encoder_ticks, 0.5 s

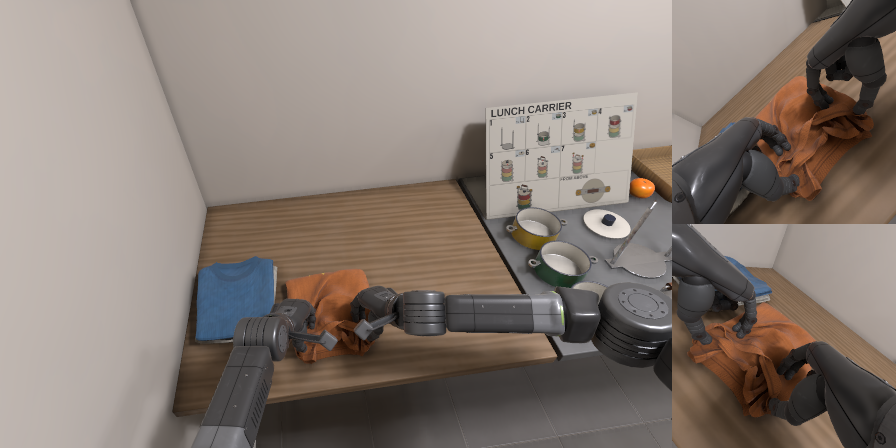R joints 87 1 -91 65 46 -60 75, 632 109 26, 6 17 -98, 100 6 7, 35, tips 15 22 125, 24 72 125, 6 72 126, -10 40 66, -22 39 60. L joints 93 43 -99 70 99 -38 -5, 659 235 27, 3 -9 -100, -87 48 -7, 36, tips 15 -21 125, 24 -72 125, 6 -72 125, -10 -40 66, -22 -39 60. Torso joints 220. Base. Camera 226 296 764, 68 -23 -69, -35 -93 -4
3034,2060,1016,2783,2568,1368,2901,35,15,22,125,24,72,125,6,72,126,-10,40,66,-22,39,60,3103,2538,923,2844,3169,1620,1992,36,15,-21,125,24,-72,125,6,-72,125,-10,-40,66,-22,-39,60,220,0,0,2048

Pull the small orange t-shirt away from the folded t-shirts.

3031,2059,1015,2781,2565,1370,2902,35,15,22,125,24,72,125,6,71,126,-10,41,66,-21,39,60,3098,2537,924,2841,3169,1623,1988,36,15,-21,125,24,-71,126,5,-71,125,-10,-40,66,-21,-39,60,220,0,0,2048
